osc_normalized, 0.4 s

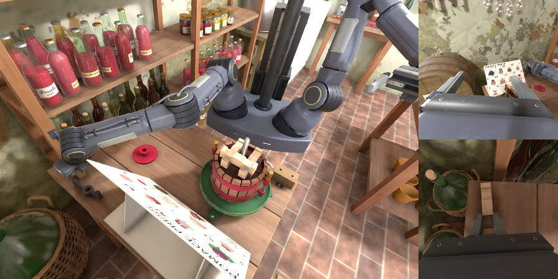R 572 -572 787, -6 -46 -89, -99 13 0, 22. L 332 277 1200, 82 -57 -7, -57 -81 -14, 110. Base. Camera 850 -16 1439, -67 -18 -72, -33 94 7

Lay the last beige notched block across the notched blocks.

[-0.004, 0.006, 0.054, 0.001, 0.001, 0.007, 1.00, 0.000, 0.000, 0.000, 0.000, 0.000, 0.000, -1.00, 0.000, 0.000, 0.000]
